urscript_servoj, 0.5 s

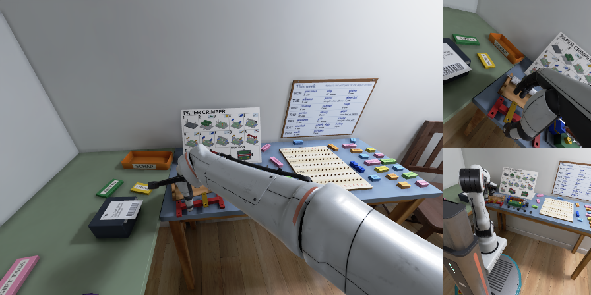R joints -30 -17 127 -26 38 20, 483 229 74, 3 6 -100, 98 20 4, 82, tips 21 15 177, 34 118 178, 9 119 178, -14 57 93, -31 56 83. Torso joints 290. Base. Camera 29 147 577, 84 -9 -54, -11 -99 0
servoj([-0.5168, -0.3004, 2.2159, -0.4583, 0.6614, 0.3498])
rq_move(101)
set_thumb([0.021, 0.015, 0.177])
set_index([0.034, 0.118, 0.178])
set_middle([0.009, 0.119, 0.178])
set_ring([-0.014, 0.057, 0.093])
set_little([-0.031, 0.056, 0.083])
set_torso([0.290])
set_base([0.000, 0.000, 0.0000])

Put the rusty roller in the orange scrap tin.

servoj([-0.4867, -0.3448, 2.0979, -0.4636, 0.8552, 0.2292])
rq_move(169)
set_thumb([0.022, 0.033, 0.177])
set_index([0.034, 0.099, 0.178])
set_middle([0.009, 0.100, 0.178])
set_little([-0.030, 0.056, 0.084])
set_base([0.000, 0.000, -0.0001])
